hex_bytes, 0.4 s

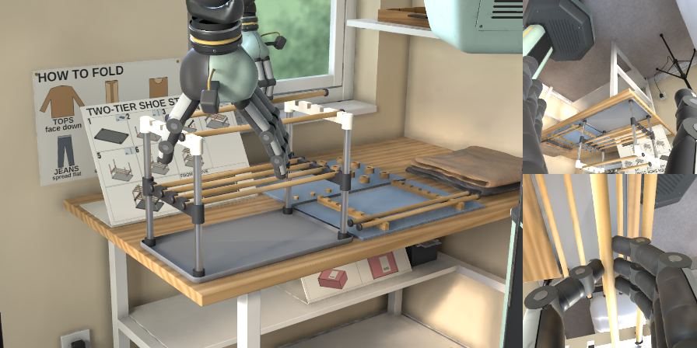R -16 336 1649, 11 99 -12, 58 -16 -80, 5, tips 0 -14 144, 23 9 147, 0 9 147, -23 9 147. L -44 263 953, 4 96 26, -99 0 14, 126, tips 0 76 145, 23 -74 147, 0 -74 147, -23 -74 147. Base. Camera 666, 0 29 96, 100 -1 0

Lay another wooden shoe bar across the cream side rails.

8068278667EA7CB829FFF8008008008008008008008008008008008007F27F77FC800800800000800800800800800800800800800800800800800800800
